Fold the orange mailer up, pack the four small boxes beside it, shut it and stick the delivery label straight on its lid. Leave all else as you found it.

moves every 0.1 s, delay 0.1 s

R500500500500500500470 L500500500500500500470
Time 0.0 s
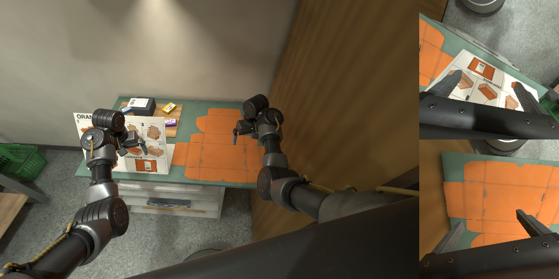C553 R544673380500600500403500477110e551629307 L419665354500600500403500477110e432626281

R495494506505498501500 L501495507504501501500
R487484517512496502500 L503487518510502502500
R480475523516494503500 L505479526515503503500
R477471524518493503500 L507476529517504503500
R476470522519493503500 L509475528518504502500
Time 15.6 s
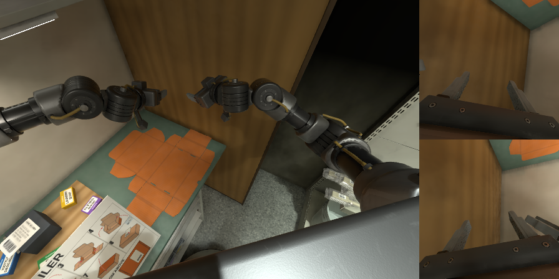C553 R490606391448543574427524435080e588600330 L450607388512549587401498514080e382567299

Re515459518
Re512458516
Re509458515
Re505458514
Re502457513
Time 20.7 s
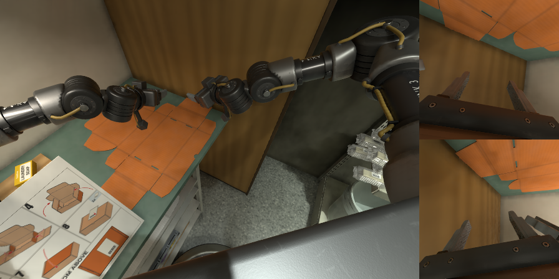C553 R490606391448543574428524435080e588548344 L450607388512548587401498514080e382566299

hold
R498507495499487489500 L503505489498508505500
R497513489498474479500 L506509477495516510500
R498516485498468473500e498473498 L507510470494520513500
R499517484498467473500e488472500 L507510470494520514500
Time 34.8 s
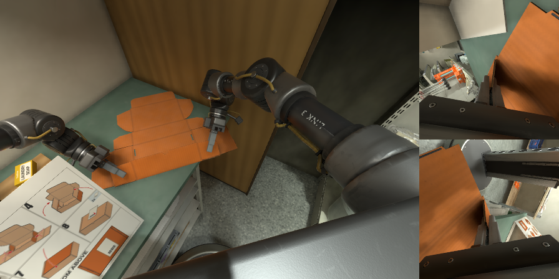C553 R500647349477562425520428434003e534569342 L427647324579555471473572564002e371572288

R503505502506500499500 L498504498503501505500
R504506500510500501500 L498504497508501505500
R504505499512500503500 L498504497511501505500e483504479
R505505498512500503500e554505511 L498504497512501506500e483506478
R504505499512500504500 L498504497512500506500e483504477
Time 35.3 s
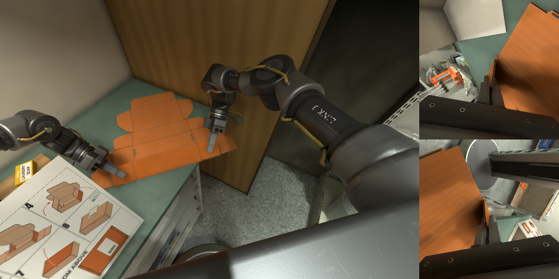C553 R500647348475571434524439425003e546567345 L427646323575562478471561573002e365572282

R504505500513501505500 L498504497513499505500
R503505501513501506500 L498504497513499505500
R504505500516501508500 L498504497517499505500
R504506498523501511500 L499504495524500507500
R504505497529501514500 L499504494530501508500
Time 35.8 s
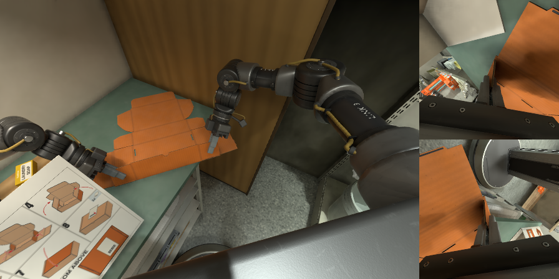C553 R501646347466583455531465412003e573570346 L428645322569572497468535588002e356572271

R503505497531495515500 L499504495533507508500
R502506499530485515500 L498504498532517507500
R500506502524476510500 L498504503525529508500
R499505504518472504500 L498504507517539509500e511486528
R498505504514471499500 L499504510510544512500e523480549
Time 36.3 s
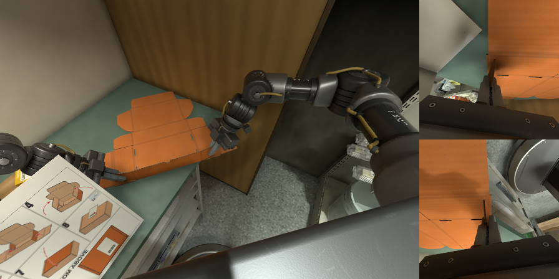C553 R500645346456588483558513419002e588571343 L428644321562578509502487599002e353570266

R497505504513472495500 L500503511507545515500e533475560
R497505503511475494500 L502504511505544516500e542474563
R497505502508478494500 L504504511503545517500e553471565
R497505500504481494500 L506505511503546517500e562467563
R497505499503482494500 L508506510503546517500
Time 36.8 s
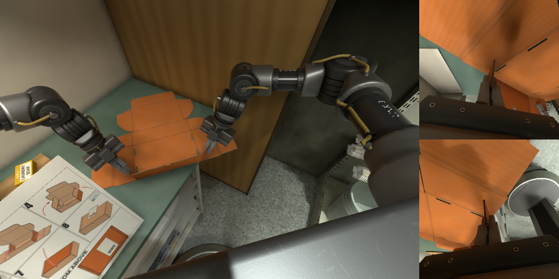C553 R498644347468593481585519451002e577565346 L431643326536590474574489566002e376555296

R496506498502482494500 L510506508503546515500
R496506497501483494500 L511507505503546514500
R496506496501483494500 L513507503504547513500
R496506495501482494500 L514508500504548512500
R495506495501482494500 L515508497504548510500
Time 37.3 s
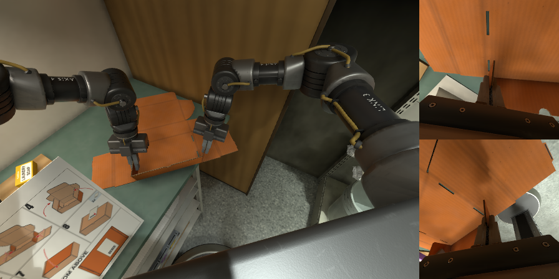C553 R496644347481595477597514478002e565560348 L438644328488594468599510491003e410546314

R495506494500482494500 L514509494503547508500
R492506494500476493500e456487499 L507507496503524502500
R489506493501467491500e441478494 L497505500504490495500e478500496
R486506492503460489500e430478489 L488504503505466489500
R485507491503458489500e430483482 L484504502505459488500
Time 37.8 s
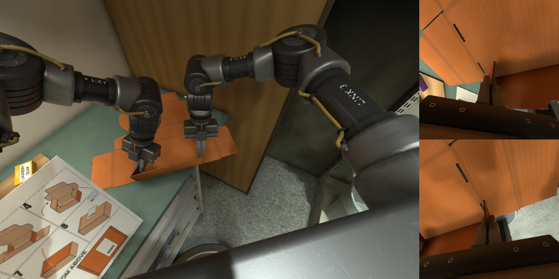C553 R492644344505597475597501526002e541550345 L439644327480595474596513475002e413543315

R486507489504458490500e436490478 L484504500505458489500
R488507488504458491500e443493476 L485504497504458490500
R489508485504458491500 L485505494504459490500
R490508484503459491500 L485505492504459490500
R495507490503482497500 L488505492504469493500
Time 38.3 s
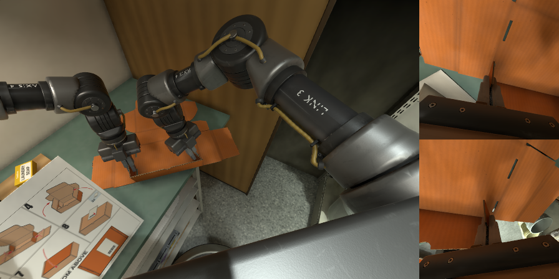C553 R487644339535594496553484583002e512545333 L432644326516597480588495547002e382549301

R501505500502515505500 L494504495504485497500
R507504508501537512500 L497504497504495500500
R510504510500544515500 L499503499504499501500
R512504508501544515500 L498503498505499501500
R513504505501544515500 L498503498505499502500
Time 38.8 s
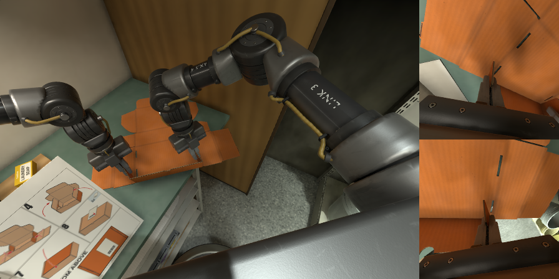C553 R490643341515598485588493546002e533547343 L431644325522597489580489559002e374551295

R514505503501544516500 L498503498505499502500
R515506501500543516500e577520511 L498503498505499502500
R511506500500531512500
R505506500500515506500 L498503499502500501500
hold
